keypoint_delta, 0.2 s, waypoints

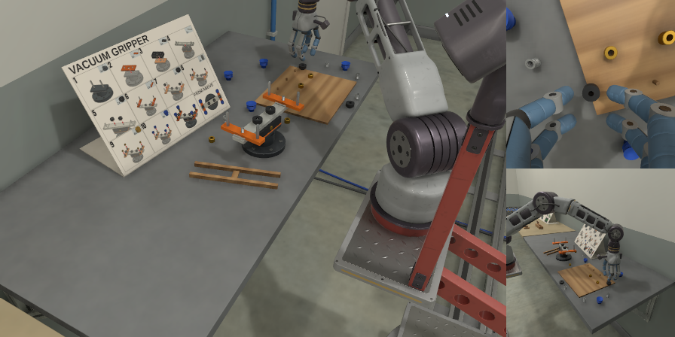R 176 679 1420, 1 100 0, -68 1 -73, 36, tips 19 -26 147, 18 26 146, -18 26 146, -18 -25 147. Base. Camera 750, 0 65 76, 100 0 0

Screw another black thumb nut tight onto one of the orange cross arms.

R499511500495500495505500505t500505499i500496500m500497500r500505499 B500500500
